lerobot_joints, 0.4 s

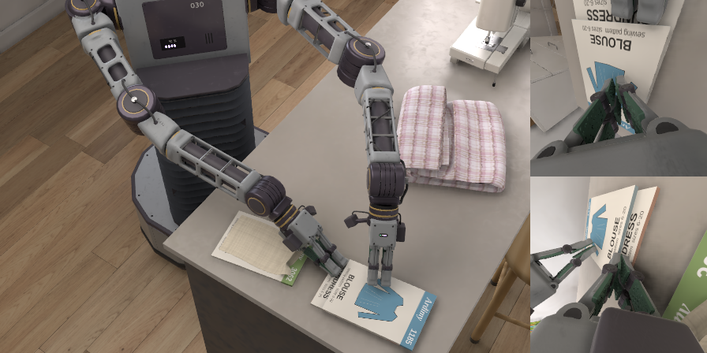R joints 74 -14 -81 33 -112 26 -87, 798 263 20, 60 60 -54, -37 -39 -84, 3. L joints 78 34 -72 47 78 -59 -94, 866 348 44, 52 -14 -84, -81 22 -54, 4. Torso joints 156. Camera 1659 25 1352, -66 7 -75, 16 99 -5
{"right_j1.pos": 73.9, "right_j2.pos": -13.8, "right_j3.pos": -81.5, "right_j4.pos": 33.0, "right_j5.pos": -112.4, "right_j6.pos": 25.8, "right_j7.pos": -86.6, "right_grip.pos": 3, "left_j1.pos": 78.5, "left_j2.pos": 34.1, "left_j3.pos": -72.1, "left_j4.pos": 47.3, "left_j5.pos": 77.5, "left_j6.pos": -59.0, "left_j7.pos": -94.1, "left_grip.pos": 4, "t1.pos": 156.4}

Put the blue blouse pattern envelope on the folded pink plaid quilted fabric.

{"right_j1.pos": 73.6, "right_j2.pos": -14.2, "right_j3.pos": -81.4, "right_j4.pos": 31.9, "right_j5.pos": -111.8, "right_j6.pos": 25.9, "right_j7.pos": -87.6, "right_grip.pos": 5, "left_j1.pos": 77.6, "left_j2.pos": 34.0, "left_j3.pos": -71.9, "left_j4.pos": 46.9, "left_j5.pos": 77.5, "left_j6.pos": -58.3, "left_j7.pos": -94.6, "left_grip.pos": 6, "t1.pos": 156.1}
